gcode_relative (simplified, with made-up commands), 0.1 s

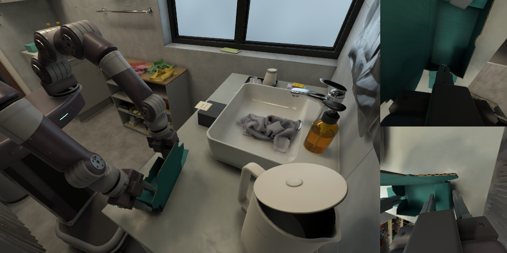R 573 -83 43, 35 26 -90, 8 -96 -25, 44. L 574 76 45, 12 -6 -99, -99 0 -12, 2. Base. Camera 816 -295 559, -28 71 -64, 95 31 -7

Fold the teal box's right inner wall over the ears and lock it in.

T1 G91 G1 X-0.5 Y-4.4 Z4.9 A0.7 B-0.7 C0.3 S56.0
T2 G91 G1 X0.0 Y0.0 Z0.0 A0.0 B0.0 C0.0 S6.4
